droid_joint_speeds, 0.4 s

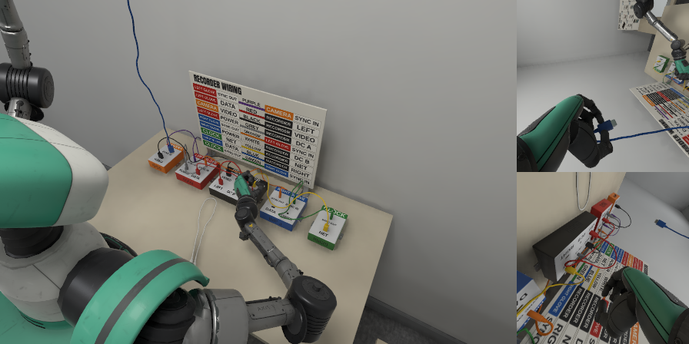R joints 54 39 -84 96 -43 -30 23, 597 -48 157, 97 -13 -18, 13 99 0, 0, tips 18 36 106, 19 58 107, 6 44 74, -10 40 66, -21 39 60. L joints 114 34 -28 82 86 -103 -56, 439 184 767, 82 0 -57, 0 100 1, 5, tips 18 -32 107, 19 -60 108, 7 -45 63, -10 -44 56, -22 -42 51. Torso joints 319. Base. Camera -26 -421 917, 61 36 -70, 50 -87 -1

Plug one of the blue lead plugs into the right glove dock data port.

[0.00, 0.00, 0.00, 0.00, 0.00, 0.00, 0.00, 1.00, 0.000, 0.000, 0.000, 0.000, 0.000, 0.000, 0.000, 0.000, 0.000, 0.000, 0.000, 0.000, 0.000, 0.000, 0.000, 0.00, 0.00, 0.00, 0.00, 0.00, 0.00, 0.00, 1.00, 0.000, 0.000, 0.000, 0.000, 0.000, 0.000, 0.000, 0.000, 0.000, 0.000, 0.000, 0.000, 0.000, 0.000, 0.000, 0.000, 0.000, 0.000, 0.000]
